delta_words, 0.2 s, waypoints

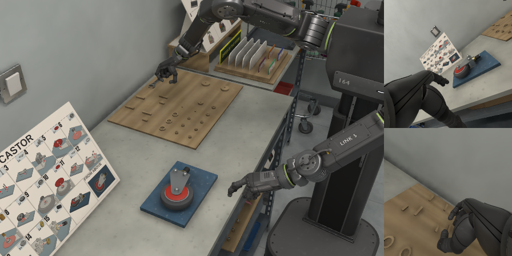R -98 821 1355, -2 98 -18, -87 7 48, 14, tips 14 21 90, 14 58 91, 5 37 62, -8 34 56, -18 33 51. L 153 822 764, -29 96 3, 95 29 -11, 81, tips 13 10 103, 20 -86 105, 5 -90 106, -8 -34 55, -18 -33 50. Base. Camera 938, 0 61 79, 100 0 0

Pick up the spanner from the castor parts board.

R left 17 down 3 away 61 tipaway 3 close 1t500500500i500500500m500500500r499500500l500500500 L right 0 close 1t500500500i500497499m500500500r500500500l500500499 B500500500
